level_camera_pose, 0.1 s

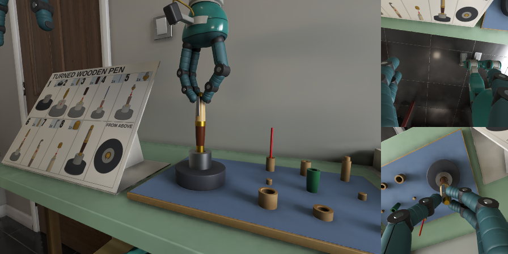R 21 -20 348, -4 100 2, -72 -4 70, 7, tips 0 -13 146, 12 10 147, -12 13 146. L -267 -116 293, 0 100 0, 93 0 -37, 126, tips 0 75 145, 12 -74 147, -12 -74 147. Head 22 7. Camera 941, 0 12 99, 100 0 0
R505495337496600502428496570007t500500500i500500500m500500500 L433471323500600500593500463126t500500500i500500500m500500500 E500500

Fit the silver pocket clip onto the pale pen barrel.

R505495337496600502428496570012t500497500i500503500m500503500
